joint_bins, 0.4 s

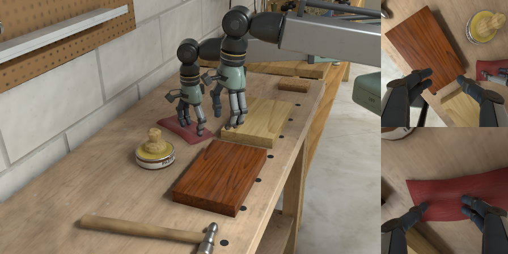R joints 26 88 207 0 -87 52, 613 -447 21, 0 0 -100, 21 -98 0, 63, tips 0 -41 145, 12 39 147, -12 40 147. L joints -36 99 233 -1 -92 136, 600 -224 152, 11 -7 -99, 17 -98 8, 46, tips 0 32 146, 12 -31 147, -12 -31 147. Torso joints 664. Camera 969 613 615, -28 -84 -47, -94 34 -5

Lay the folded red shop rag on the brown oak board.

128 126 128 128 130 128 128 128 128 128 128 128 128 128 128 128 128 128 128 128 128 128 94 128 128 128 128 128 128 128 128 128 128
